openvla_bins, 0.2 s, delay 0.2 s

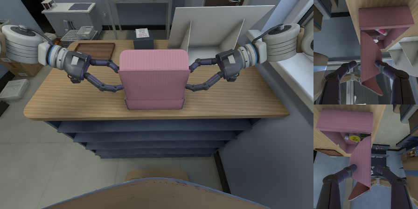R 103 -84 407, -87 29 41, 2 83 -55, 43, tips 0 -30 146, 0 30 146. L -119 -82 404, 86 26 43, -2 -83 55, 44, tips 0 31 146, 0 -30 146. Base. Head 0 54. Camera 1311, 0 -58 -82

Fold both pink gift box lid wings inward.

122 128 128 128 128 128 42 128 137 128 128 118 128 135 128 128 128 128 128 43 128 118 128 128 137 128 128 128 128 128 128
